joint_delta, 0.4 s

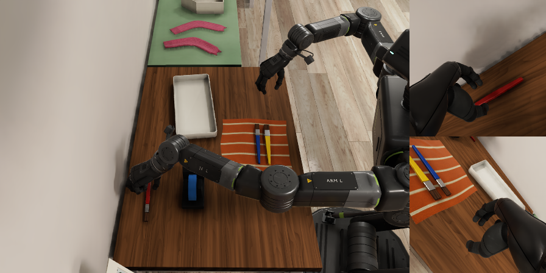R joints 97 77 -82 121 86 -59 11, 460 -274 83, 0 0 -100, 82 57 0, 39, tips 16 19 125, 24 74 125, 6 74 126, -10 40 66, -21 39 60. L joints 99 18 -89 34 67 -59 39, 778 249 48, 0 0 -100, -96 -28 0, 38, tips 15 -20 124, 24 -73 125, 7 -74 125, -10 -41 66, -22 -39 60. Torso joints 181. Base. Camera 407 909 1078, 17 -65 -74, -97 -24 -1

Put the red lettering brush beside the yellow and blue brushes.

R500500500500499500501499t500499500i500500500m500500500l500500500 L476503501502490522503499t500500500i500501500m500501500r500500500l500500499 B500500500
